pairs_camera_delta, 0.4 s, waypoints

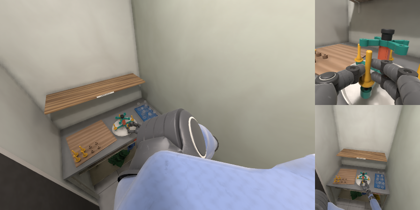R -310 233 1116, -93 -11 36, 35 -59 73, 8, tips 0 -14 176, 15 14 178, -15 18 178. Base. Head -77 38. Camera 1759, 0 -78 -62

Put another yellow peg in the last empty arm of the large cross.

position x=+0 y=+18 z=+16 rotation rx=+0.2 ry=+0.1 rz=+0.0 grip=-8 thumb thumb_x=+0 thumb_y=+20 thumb_z=-10 index index_x=+0 index_y=-15 index_z=-7 middle middle_x=+0 middle_y=-17 middle_z=-7 | base forward=+0 left=+0 turn_left=+0.0 | head pan=+0.8 tilt=-0.2
